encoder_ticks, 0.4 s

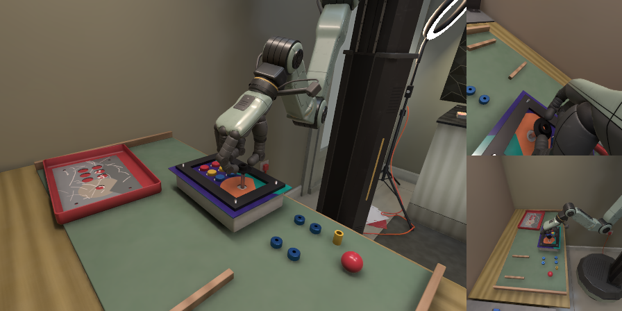R joints -42 20 109 -11 -94 14, 526 383 907, 0 0 -100, 91 42 0, 17, tips 22 31 129, 23 81 131, 8 53 80, -13 50 71. Torso joints 603. Base. Camera 687 861 1166, -26 -87 -41, -96 27 3
1565,2277,3291,1927,983,2206,17,22,31,129,23,81,131,8,53,80,-13,50,71,603,0,0,2048

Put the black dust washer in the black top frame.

1565,2262,3273,1928,1016,2213,13,22,33,128,24,77,130,8,52,81,-13,50,71,603,0,0,2048
